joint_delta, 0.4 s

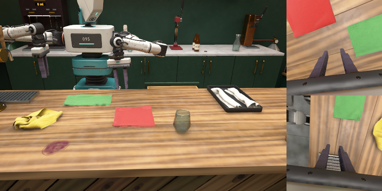R joints 103 47 -85 112 104 -99 -27, 403 -188 1071, 0 0 -100, 100 7 0, 29. L joints 78 56 -69 119 83 -106 53, 413 265 1007, 8 10 -99, -12 -99 -11, 41. Torso joints 400. Base. Camera 1569 420 1463, -91 -2 -40, -3 100 1

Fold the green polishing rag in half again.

R502500502499503498500500 L536380455429548529619500 T498 B500500500
